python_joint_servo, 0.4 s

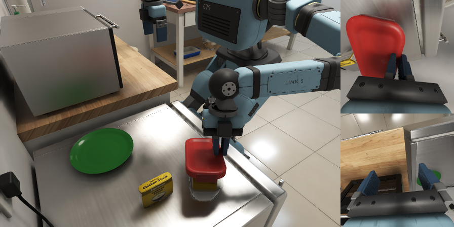R joints 97 7 -84 93 -82 96 -93, 505 81 1117, 0 0 -100, 0 100 0, 94. L joints 69 73 -75 101 68 -85 85, 572 547 946, 14 21 -97, -83 56 0, 11. Torso joints 271. Camera 887 834 1376, -40 -69 -60, -85 52 -3
right.servo_j([1.698, 0.118, -1.467, 1.627, -1.437, 1.682, -1.619])
right.gripper.move(0.094)
left.servo_j([1.205, 1.269, -1.306, 1.771, 1.189, -1.485, 1.486])
left.gripper.move(0.011)
torso.move(0.271)

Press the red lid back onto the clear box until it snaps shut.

left.servo_j([1.235, 1.264, -1.338, 1.719, 1.218, -1.467, 1.447])
left.gripper.move(0.000)
